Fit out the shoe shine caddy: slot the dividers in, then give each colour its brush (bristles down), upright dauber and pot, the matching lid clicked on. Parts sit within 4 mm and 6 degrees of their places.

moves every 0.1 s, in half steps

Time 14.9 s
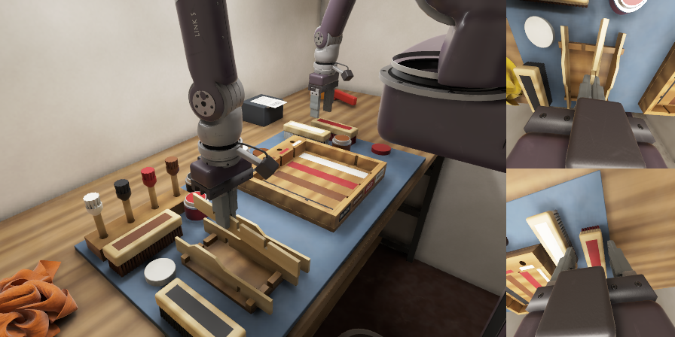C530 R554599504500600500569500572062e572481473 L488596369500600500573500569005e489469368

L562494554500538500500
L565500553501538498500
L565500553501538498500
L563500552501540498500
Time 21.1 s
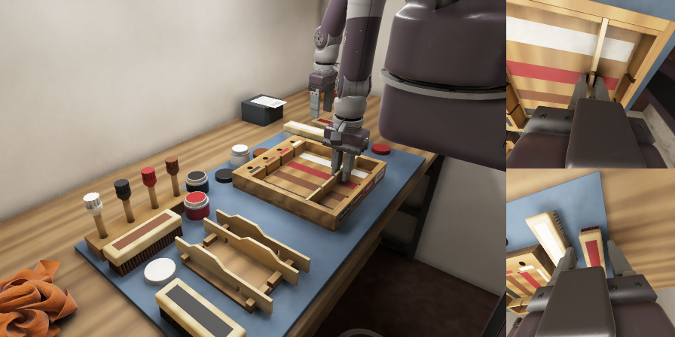C530 R554599505500600500569500572062e572481473 L554611428500600500577500436018e552486411

L499496497
L499482497
L501468498
L501458496
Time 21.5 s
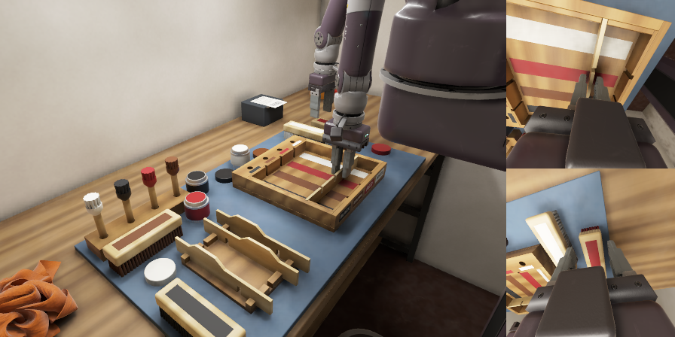C530 R554599504500600500569500572062e572481473 L554607428500600500576500436018e552482410

L499452496500498500500
L489456488500490500500
L478466478500480500508
L462478467500470500500
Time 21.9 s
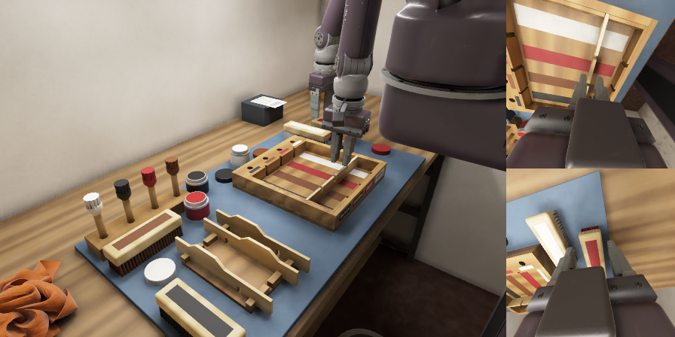C530 R554599504500600500569500572062e572481473 L551598426500600500581500442018e550473408

L449486456500464500500
L435492441498464499500
L423494431498466499500
L422496431500466500500
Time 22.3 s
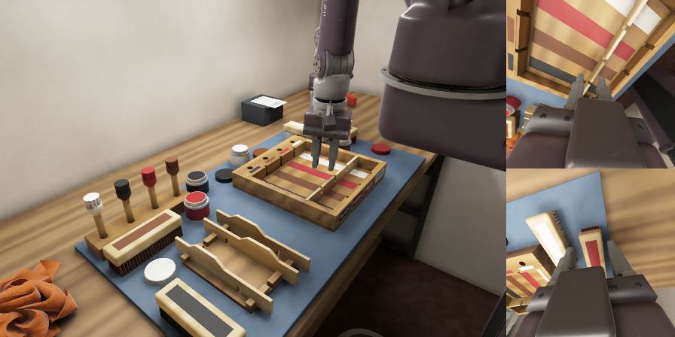C530 R554599505500600500569500572062e572481473 L539596416500600500593500463026e538469404

L427498432500464500500
L437498440500464500500
R501498498 L446498451500464500500
L453498457499462502500
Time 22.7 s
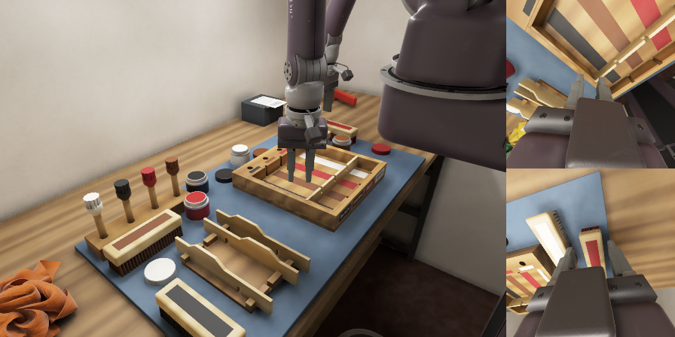C530 R554599504500600500569500572062e572481473 L523596402501600500600499493026e523468398

L455498458499462502500
L453498457500462500500
L453498457500462500500
L453498457499462502500
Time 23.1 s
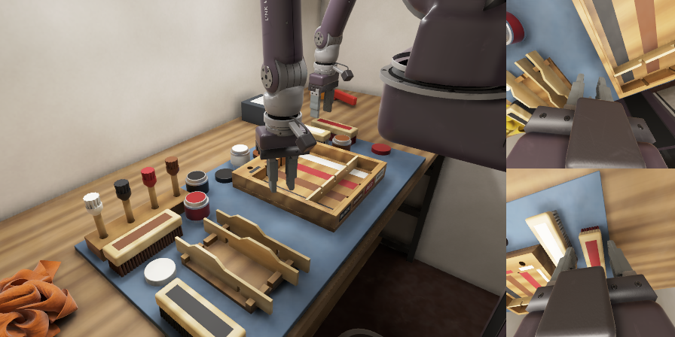C530 R554599505500600500569500572062e572481473 L512595393501600500597499522026e512468391

L453498457499464502500
L455498458499464502500
L454500460500464500500
L459502464500466500500
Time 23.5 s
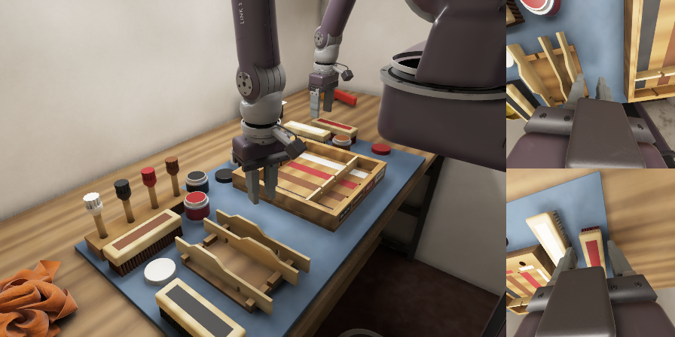C530 R554599504500600500569500572062e572481473 L502595384500600501587499549026e501468382

L466502468497468501500
L476502477497474501500
L485504487500478500500
L490504491500482500500
